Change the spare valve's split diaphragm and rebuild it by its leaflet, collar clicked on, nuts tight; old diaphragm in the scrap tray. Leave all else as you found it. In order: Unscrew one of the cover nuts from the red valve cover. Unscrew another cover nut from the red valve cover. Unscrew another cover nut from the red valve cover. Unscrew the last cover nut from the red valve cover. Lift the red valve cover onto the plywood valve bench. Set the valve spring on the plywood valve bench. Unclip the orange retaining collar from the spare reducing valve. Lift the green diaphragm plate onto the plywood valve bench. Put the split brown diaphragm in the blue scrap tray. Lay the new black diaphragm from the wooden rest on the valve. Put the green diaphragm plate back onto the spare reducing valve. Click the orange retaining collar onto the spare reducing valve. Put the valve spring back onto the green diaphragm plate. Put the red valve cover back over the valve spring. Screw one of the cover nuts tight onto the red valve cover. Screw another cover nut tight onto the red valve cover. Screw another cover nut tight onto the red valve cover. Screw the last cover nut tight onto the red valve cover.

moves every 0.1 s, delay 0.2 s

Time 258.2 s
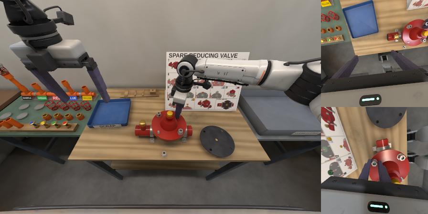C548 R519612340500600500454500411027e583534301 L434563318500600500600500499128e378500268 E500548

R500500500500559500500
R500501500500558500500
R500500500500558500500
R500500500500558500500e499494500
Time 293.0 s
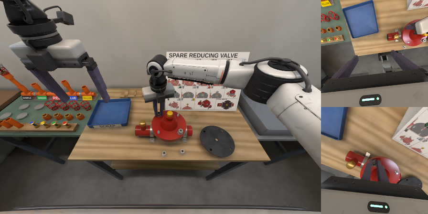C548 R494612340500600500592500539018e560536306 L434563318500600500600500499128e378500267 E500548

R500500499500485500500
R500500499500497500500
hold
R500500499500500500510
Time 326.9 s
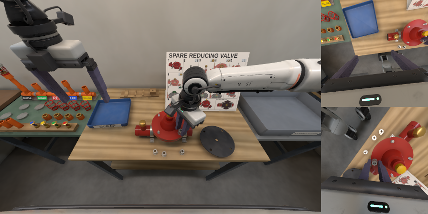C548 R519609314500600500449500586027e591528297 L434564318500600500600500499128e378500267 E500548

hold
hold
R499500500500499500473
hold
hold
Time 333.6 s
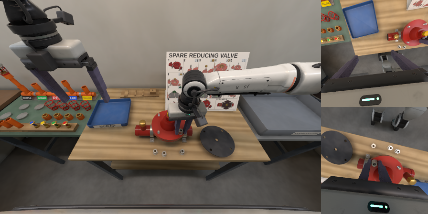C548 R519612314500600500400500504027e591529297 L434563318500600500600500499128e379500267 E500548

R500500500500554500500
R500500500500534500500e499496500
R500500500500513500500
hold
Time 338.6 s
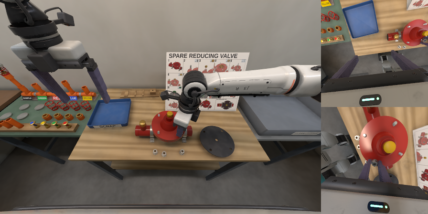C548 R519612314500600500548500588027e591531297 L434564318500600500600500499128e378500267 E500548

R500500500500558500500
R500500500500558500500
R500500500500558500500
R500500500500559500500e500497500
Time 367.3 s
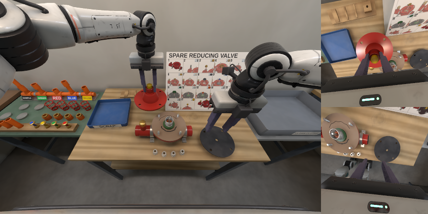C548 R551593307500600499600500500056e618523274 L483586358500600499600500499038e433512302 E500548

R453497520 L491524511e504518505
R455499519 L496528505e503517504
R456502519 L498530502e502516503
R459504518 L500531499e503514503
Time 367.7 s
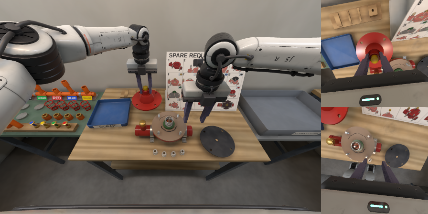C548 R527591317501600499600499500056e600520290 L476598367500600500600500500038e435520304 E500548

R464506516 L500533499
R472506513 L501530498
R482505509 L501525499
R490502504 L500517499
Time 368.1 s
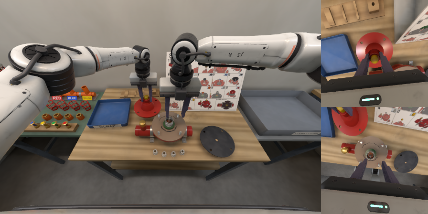C548 R510593325501600499600499500056e582520299 L476615367500600500600500500038e436529305 E500548

L500511499
L501505499
L501501499
L500499499
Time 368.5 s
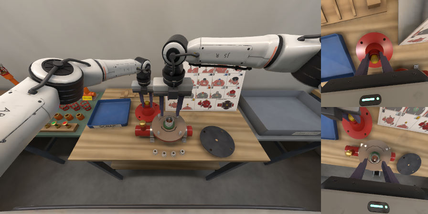C548 R506594327500600499600500500056e577521301 L476625367500600500600500500038e438536306 E500548

L500497499
L500497499
hold
hold
hold
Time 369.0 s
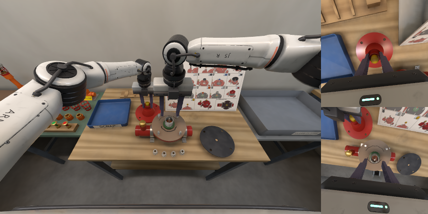C548 R507594327500600500600500500056e577521301 L476627368500600500600500500038e439538306 E500548

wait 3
R500503499
R500509499
R501517499
R500523499
R500526500
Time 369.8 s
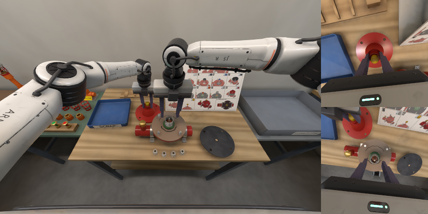C548 R507597327500600500600500500056e577523302 L476627368500600500600500500038e439538306 E500548

R500525500
R500519500
R500512499
R500506499
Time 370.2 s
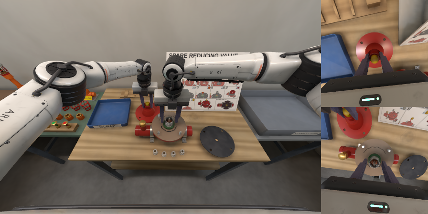C548 R507608327500600499600500500056e577528302 L476627368500600500600500500038e438538306 E500548

hold
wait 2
L500494499
hold
L500494500
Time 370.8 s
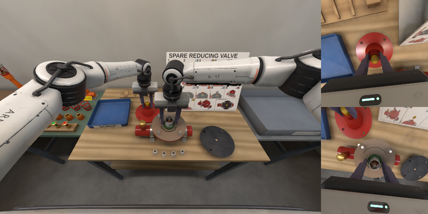C548 R507611327500600500600500500056e576530303 L476627368500600500600500500038e439538306 E500548

hold
L500493499
hold
hold
hold
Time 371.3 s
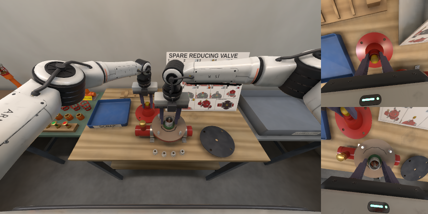C548 R507610327500600500600500500056e576530302 L476627367500600500600500500038e438537306 E500548

R501499499500500500479 L501499500500500500517
hold
hold
R500501500
hold
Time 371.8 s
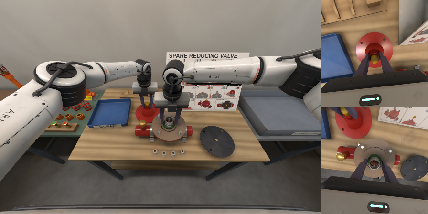C548 R507610327500600500600500500056e577530303 L476627368500600500600500500038e439538306 E500548

hold
hold
hold
R500499500 L499500499
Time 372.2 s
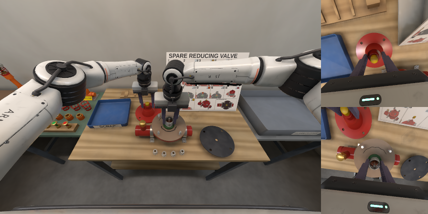C548 R507610327500600500600500500040e576530303 L476626368500600500600500500055e439538306 E500548

R500494500 L499494500
R499486500 L499486500
R499474499 L498474499500498500500
R497467497 L495464499500494498500
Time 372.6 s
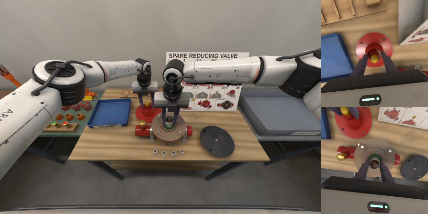C548 R507610327500600500600500500040e576529303 L476625368500600500600500500055e438537306 E500548

R488470491 L487464498501485495500
R478480484 L479469496501474491500
R468491476 L472474494501465487500
R461500470 L468476493500460485500e440478481
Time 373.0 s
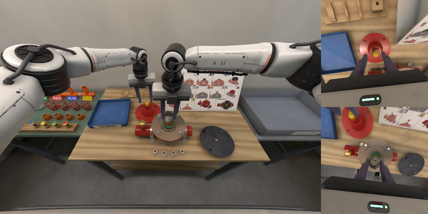C548 R504598326500600500600500500040e575524302 L473612367503600501599497511055e430528306 E500548

R458504468 L467478492497458484500
R459506469 L468480491495459483500
R463512472 L472482488493460483500
R468519476 L475484485491462482500
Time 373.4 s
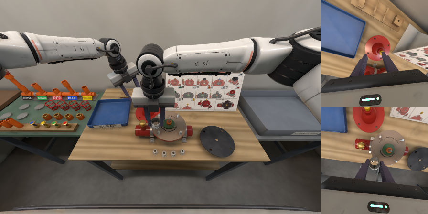C548 R489596314501600500600499500040e563522304 L460601365521597509575478563055e405518298 E500548

R478529482 L478487481490463481500
R486538490e484516500 L480491477488463481500e460501463
R494546495 L484493472485463480500e464502461
R498550499 L488495469484464479500
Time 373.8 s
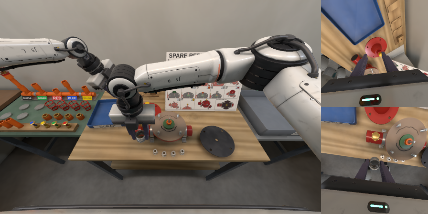C548 R475604303501600500600499500040e549526305 L449594358540590516520474594055e384518284 E500548

R500550500 L491498465482467479500
R500545500 L493500463481469478500e471524455
R500535500 L495502460479469477500
R500525500 L495503458477469476500
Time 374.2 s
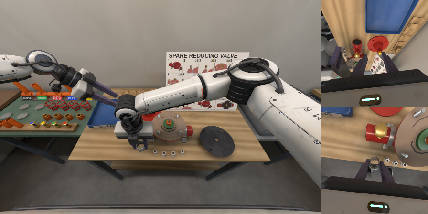C548 R473623302500600499600500500040e545537305 L443592347555581522469495595055e369521266 E500548

R500514500 L495502457476471475500
R500506500 L495502457474473474500
L495502456472475474500
L495501457472477474500
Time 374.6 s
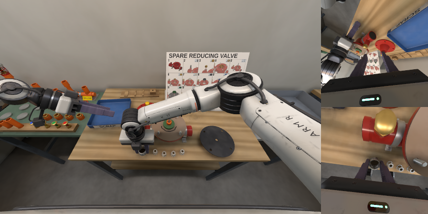C548 R474637302500600499600500500040e544544304 L441593329569567528436539566055e359533243 E500548

L495501460472480474500
L495502464474484477500
L496502473481489483500
L498501483488493489500
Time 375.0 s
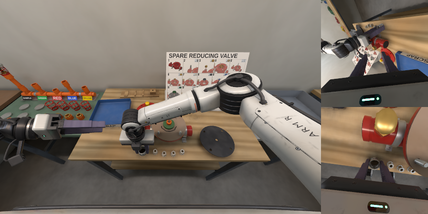C548 R473638302500600500600500500040e544544304 L438593309582546533448585510055e359541218 E500548

L499500492494497494500
hold
hold
hold
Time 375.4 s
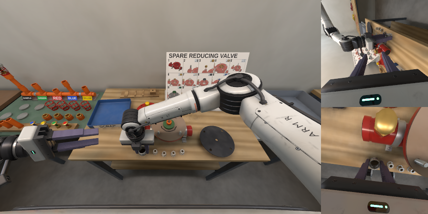C548 R473638302500600500600500500040e544544304 L437594300586537535465593486055e361543208 E500548

hold
R500500500500500500512 L500500500500500500460
L500500500500500500460
L500500500500500500460
hold
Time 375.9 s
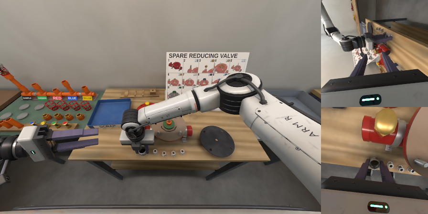C548 R474638302500600500600500500040e544544304 L437594300586537534465593486055e361543209 E500548

hold
L500500500500500500466
hold
hold
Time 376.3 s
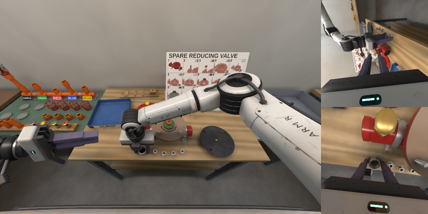C548 R473638302500600500600500500052e544544304 L437594300586537534465593486014e361543209 E500548

hold
hold
hold
R500495500
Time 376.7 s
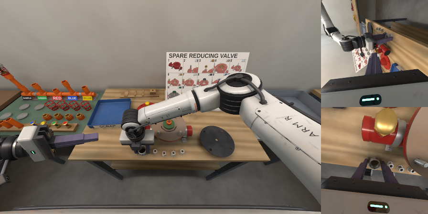C548 R474638302500600500600500500052e544544304 L437594300586537534465593486000e361543209 E500548

R500487500
R501473500
R501459500
R500451500500502500500
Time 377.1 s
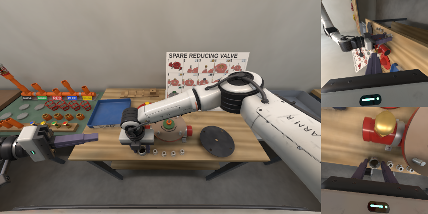C548 R473635302500600500600500500052e544542304 L437594300586537534465593486000e361543209 E500548

R500450500500505500500
R503453502500510500500 L501500500
R507458505500515500500 L502500500
R516468513500519499500 L509502503e497493511
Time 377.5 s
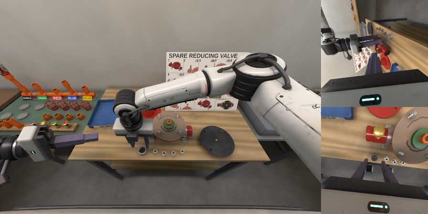C548 R474616302500600500600500496052e547531305 L437594300586537534466593486000e361543209 E500548

R527479521499522499500 L520505508e494489524
R536488528499523500500 L532508513500500501500e492487538
R542495533500523500500 L541510517e494491549
R544499534500523500500 L546511518
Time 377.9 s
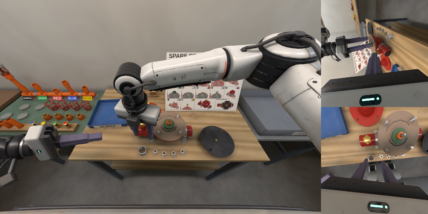C548 R481601308500600500595500469052e555523305 L442595302586537534466593486000e360541214 E500548

R543501533500523500500 L547511520
R536507527500519499500 L547511519
R526514519500513499500 L547512519
R514520511500507500500 L547512519
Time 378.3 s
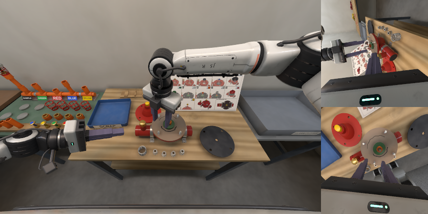C548 R499600322499600500579500438052e572523303 L461599309586538534465593486000e359538237 E500548

R506523506 L548511520
R502520502 L546511520
R500514500 L542513518
R500508499 L533515514
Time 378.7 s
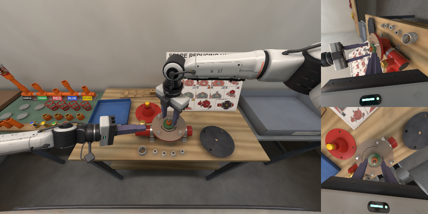C548 R507608327500600499570500429052e576527303 L482605317586538534465593486000e366545260 E500548

L521516510
L511516506
L504514503
L500510501
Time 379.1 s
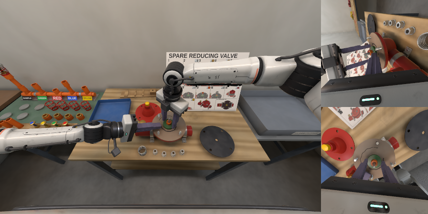C548 R507612327500600499570500429052e576529303 L496610323586538534465593486000e375556272 E500548

L499510501
L499510501
L499510501
hold
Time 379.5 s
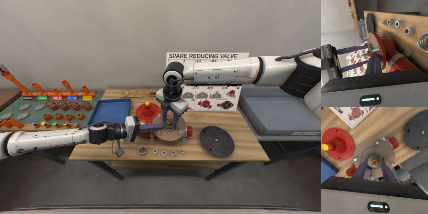C548 R507612327500600500570500429052e576529303 L498614324587536534466593487000e376560272 E500548

hold
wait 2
R500501502
R500501503
hold
